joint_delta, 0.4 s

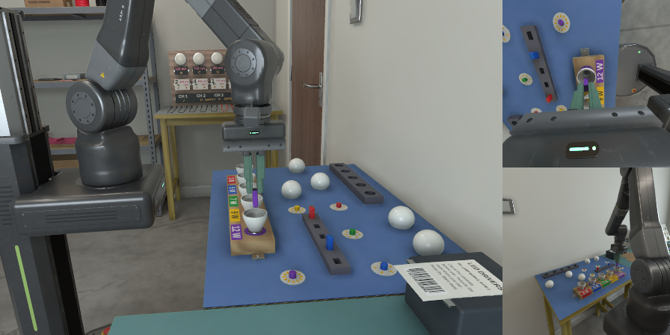R joints 29 34 103 0 43 63, 387 -255 918, 0 0 -100, -100 4 0, 8. Torso joints 472. Base. Camera 316 -899 1148, 10 95 -29, 99 -11 -2

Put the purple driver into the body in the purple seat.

R500507504498491502498 B500500500
